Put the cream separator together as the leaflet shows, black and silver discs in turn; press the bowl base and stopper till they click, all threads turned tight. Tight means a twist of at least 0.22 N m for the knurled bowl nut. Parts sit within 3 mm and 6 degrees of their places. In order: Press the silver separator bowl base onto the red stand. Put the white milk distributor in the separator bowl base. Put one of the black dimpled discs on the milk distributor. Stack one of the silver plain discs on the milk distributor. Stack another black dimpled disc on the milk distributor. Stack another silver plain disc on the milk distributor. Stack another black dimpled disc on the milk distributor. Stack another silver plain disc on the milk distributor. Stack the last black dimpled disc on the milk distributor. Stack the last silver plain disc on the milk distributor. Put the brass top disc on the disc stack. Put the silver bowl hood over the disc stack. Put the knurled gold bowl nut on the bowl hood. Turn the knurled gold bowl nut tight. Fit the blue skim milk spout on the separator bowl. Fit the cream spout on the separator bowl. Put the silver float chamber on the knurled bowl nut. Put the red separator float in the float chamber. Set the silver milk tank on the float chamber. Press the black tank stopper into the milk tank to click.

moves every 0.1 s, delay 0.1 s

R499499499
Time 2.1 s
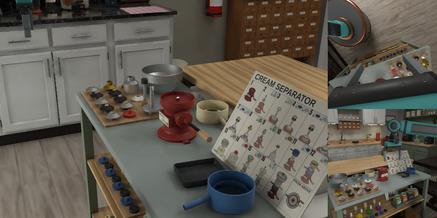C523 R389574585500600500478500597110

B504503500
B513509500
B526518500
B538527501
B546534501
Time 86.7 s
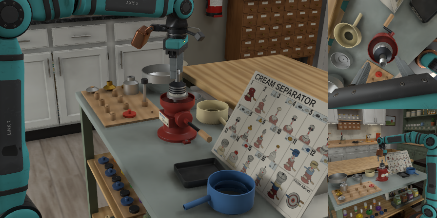C523 R511608581500600500469500405070

R463462539500494500500
R458474545500494500500
R455485548500493500500
R454494550500493500500
R454501551500493500500
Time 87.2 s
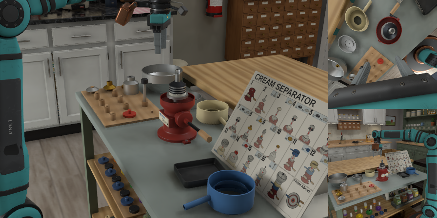C523 R499592596500600500476500403070

R454506550501494501500
R454511550501493501500
R454514549501493501500
R454517549501493500500
R455520548501494500500
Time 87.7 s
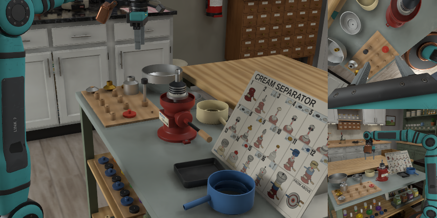C523 R478595620500600499487500401070

R455523547501494501500
R456524546500493501500
R457527546500493501500
R457528546500493500500
R458530546501494500500
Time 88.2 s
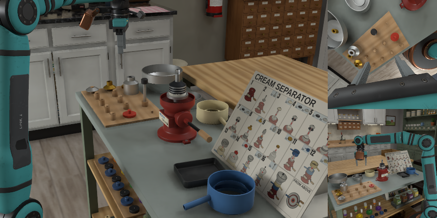C523 R459605641500600499496499400070

R458531545501494500500
R459533544501493501500
R459534543501493501500
R460536542501493501500
R461538541501494500500
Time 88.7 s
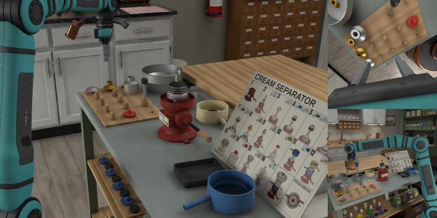C523 R442618661500600500506499400070

R463541540500494500500
R465544538500495500500
R468545534500496501500
R474546528501497501500
R482541519
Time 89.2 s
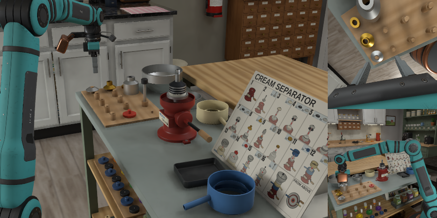C523 R426637679500600499514499401070

R490532510501499500500
R495521503
hold
hold
hold
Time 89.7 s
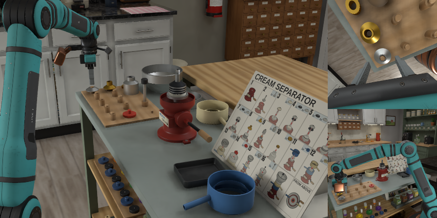C523 R421650684500600500516500401070

R499510498
R499522498
R499528498
R499525499
R499514499
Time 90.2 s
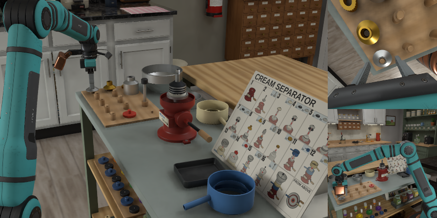C523 R421657684500600500516500401070

hold
hold
R500498499500500500460
R500499499500500500460
R500499499500500500460
hold
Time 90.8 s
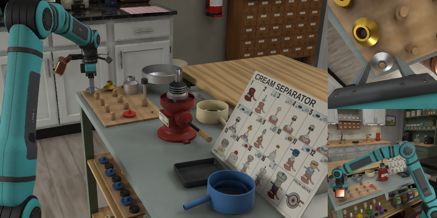C523 R421660684500600500516500401070

R499498499
R499498499500500500460
R499498499500500500490
R499498499500500500490
R499498499500500500490
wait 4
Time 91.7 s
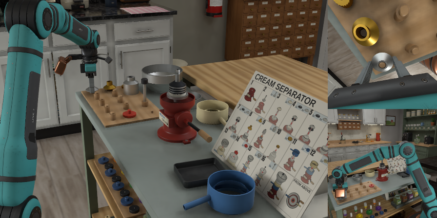C523 R421661684500600499516500401057

R500488499
R502476497
R510463488
R519459478
R529458466
R535460460
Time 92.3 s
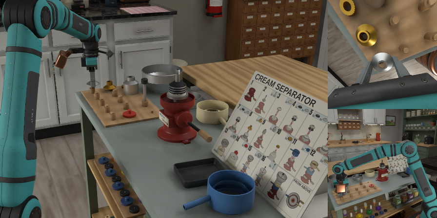C523 R424651681500600500516500401057

R539464455
R540467454
R540468453
R541469453
R542470452
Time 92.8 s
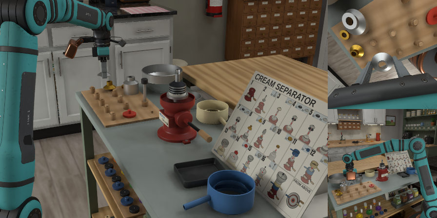C523 R440636662499600500516500401057

R542471452
R542472451
R542473451
R543474451
R543473451
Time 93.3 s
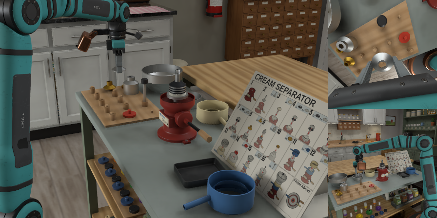C523 R456625644499600500516500401057

R543474451
R543475451
R543476450
R544476450
R544477450
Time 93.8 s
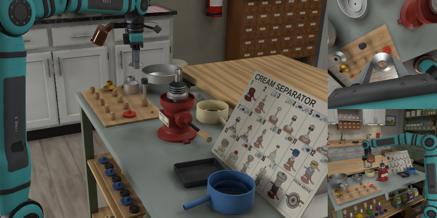C523 R477613621499600500516500401057

R544478450
R544479450
R544480449
R545482449
R545485450
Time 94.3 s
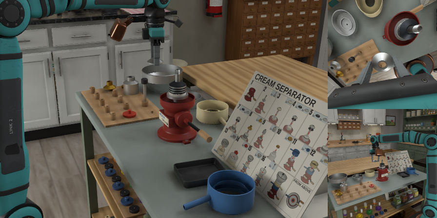C523 R496604599499600500516500401057

R541491453
R536497460
R524506472
R513511485
R504511495
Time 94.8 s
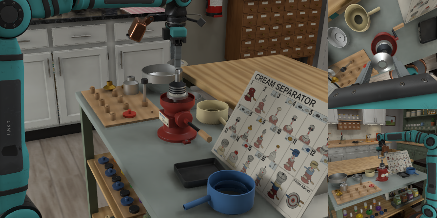C523 R512601580499600500516500401057

hold
hold
hold
R499506499
R499515498
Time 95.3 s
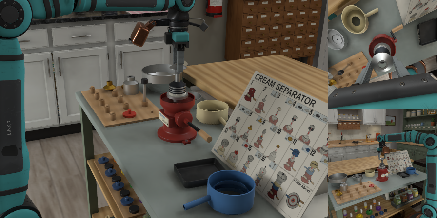C523 R513604579500600499516500401057

R499525498
R499528499
R499528499
R500524499
R499515499
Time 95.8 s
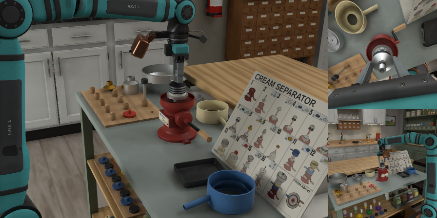C523 R513615579500600499516499401057

hold
hold
hold
hold
R500499499500500500514
hold
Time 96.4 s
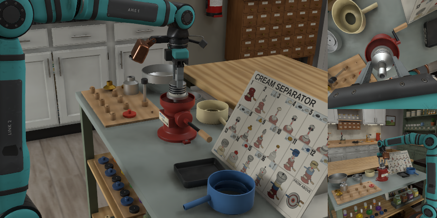C523 R513618579500600500516500401057

hold
R499498499
R499491499
R499478499
R497462502
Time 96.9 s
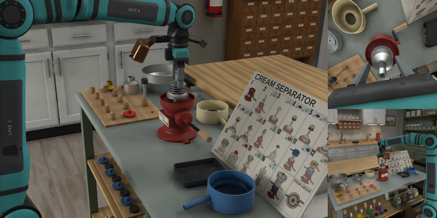C523 R513617579500600499516500401071

R493448507
R487442516501500500476
R481444527
R474454538
R469466546
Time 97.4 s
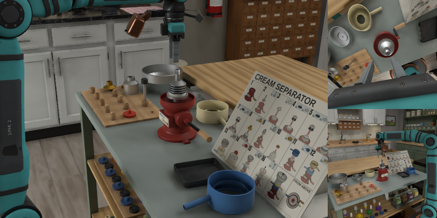C523 R509596586500600500516500401047

R465478552
R462488555
R461497556
R461504556
R462509556
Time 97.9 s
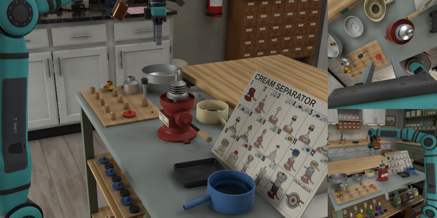C523 R494588609500600500516500401047

R462513555
R462517555
R462519554
R463521554
R463524553
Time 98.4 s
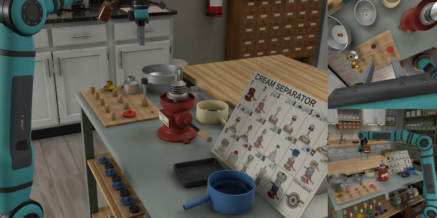C523 R479595633500600500516500401047

R464526552
R464529552
R465530551
R465532550
R466533549
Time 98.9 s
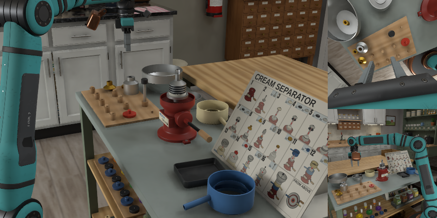C523 R464607656500600500516500401047

R466534548
R467537547
R468539546
R469541544
R471544542
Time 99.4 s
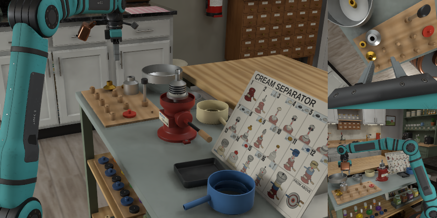C523 R450623677500600500516500401047

R474545537
R479546530
R485541520
R491532510
R497520503
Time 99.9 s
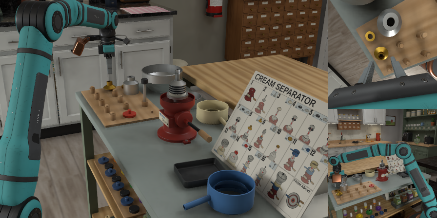C523 R441642691500600500516500401047

R499509500500500500500
hold
hold
hold
hold
R499510499
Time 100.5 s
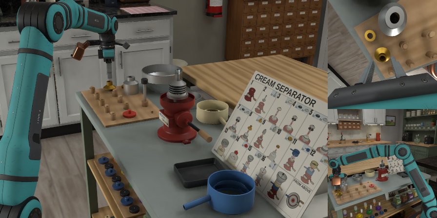C523 R440646692500600500516500401047

R499521499
R498527499
R499523499
R499513498
R500505499
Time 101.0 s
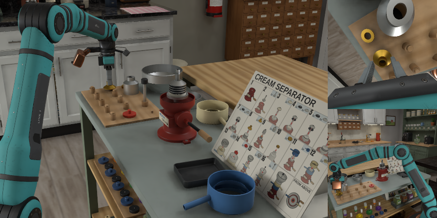C523 R440655692500600500516500401047

hold
R499499499500500500460
R499499499500500500460
R499498499500500500462
hold
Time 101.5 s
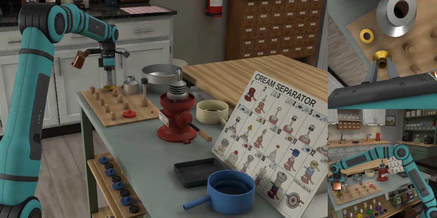C523 R440656692500600500516500401026

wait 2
R499487499
R501474497
R507459488
R515452476
R523452464
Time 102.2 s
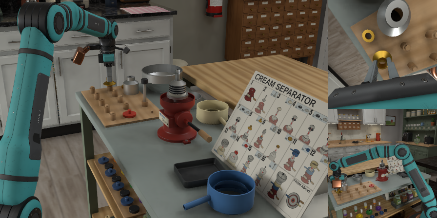C523 R441650691500600500516500401026

R527456457
R530462453
R532466451
R533468449
R533469448
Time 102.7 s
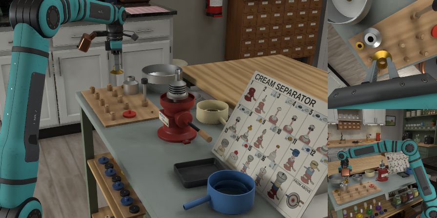C523 R452632673499600500516500401026

R533470447
R533472447
R534473447
R535475447
R535475446
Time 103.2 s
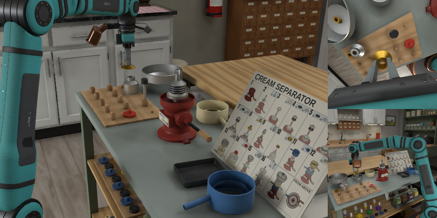C523 R467620651499600500516500401026

R535476446
R534476445
R535478446
R535478446
R536479445
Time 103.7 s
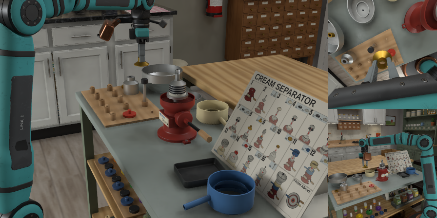C523 R482610627499600500516500401026

R536479445
R536480445
R535481445
R536482444
R536484444
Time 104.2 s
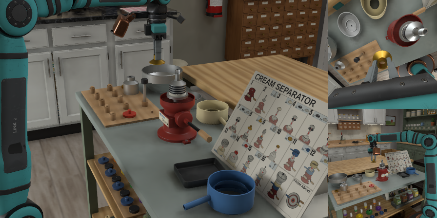C523 R497602604499600500516500401026

R535487446
R531491453
R525495461
R516502475
R508508486
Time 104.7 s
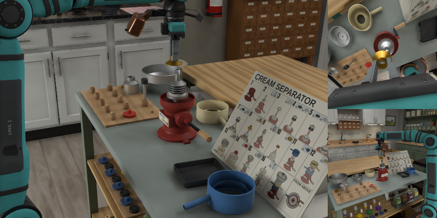C523 R511597582499600500516500401026

R502508495
hold
hold
hold
R500506500
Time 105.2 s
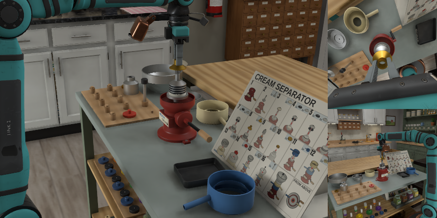C523 R513600579500600500516500401026

R500514500
R500523500
R499526499
R499526499
R499522499
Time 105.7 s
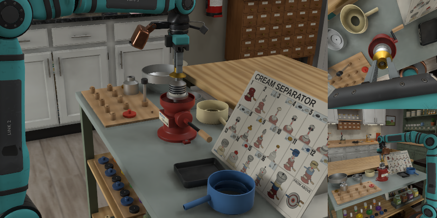C523 R513608579500600500516500401025

R500513499
hold
hold
hold
R500499499500500500521
hold
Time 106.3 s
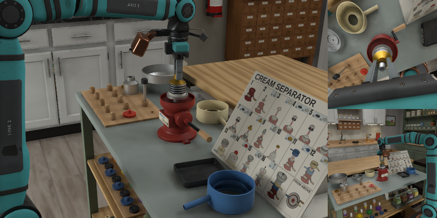C523 R513613579500600500516500401025

hold
hold
R498490499
R498476500
R496459505
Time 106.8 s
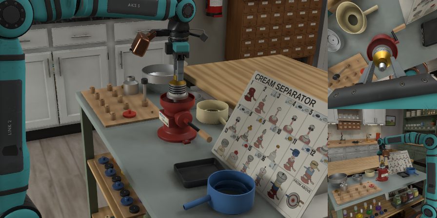C523 R514612579499600499516500401046

R493447512
R488446523501500500510
R482452535
R477465547
R474479555
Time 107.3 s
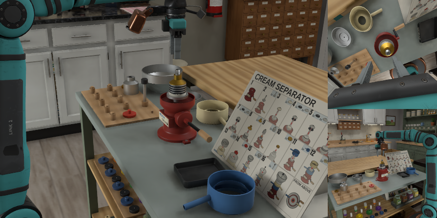C523 R510593586500600500516500401056

R472492558
R471503559500500500500
R470510559
R471516558
R472520557
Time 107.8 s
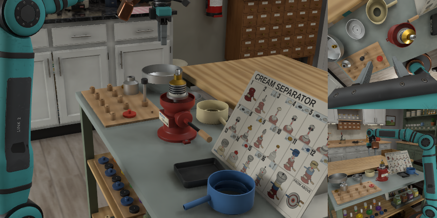C523 R499589611500600499516499401056

R472523556
R473526556
R473528555
R474530554
R474531553
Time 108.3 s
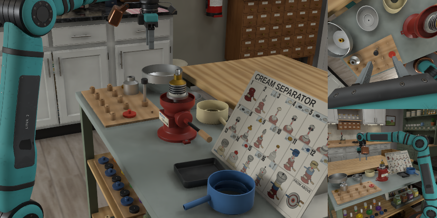C523 R488599636500600499516499401056

R474533552
R474534551
R475535550
R475536549
R476537549
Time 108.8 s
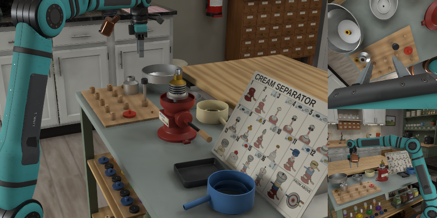C523 R477614659500600499516499401056

R476538548
R478538544
R480537538
R486531527
R491524516
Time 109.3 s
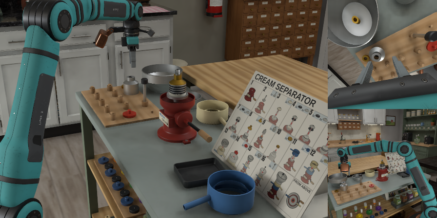C523 R468631679500600499516499401056

R496516506
hold
hold
hold
R499510499
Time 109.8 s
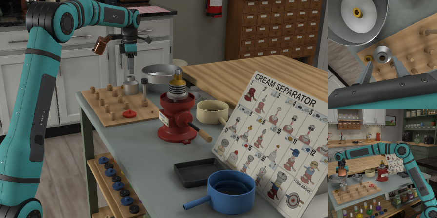C523 R466638684500600500516500401056

R498520500
R498527500
R498523500
R499513499
hold
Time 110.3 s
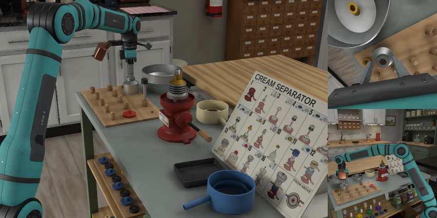C523 R465646684500600500516500401056

hold
R499498499500500500460
R499499499500500500460
R499499499500500500460
R500499499500500500490
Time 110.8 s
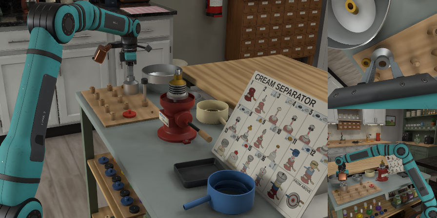C523 R465648684500600500516500401036

R500499499500500500490
R500499499500500500490
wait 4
R499486499
R500473498
R502453493
R506442485
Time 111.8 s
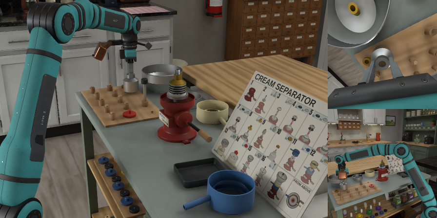C523 R465643684500600500516500401036

R511438475
R515440466
R518447460
R520450455
R522455452
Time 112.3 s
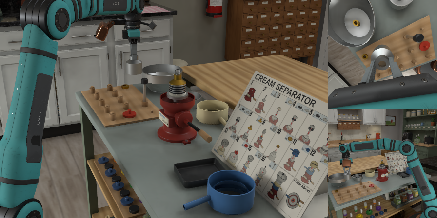C523 R471619672499600500516500401036

R523457450
R523460448
R524463446
R524465445
R526467443
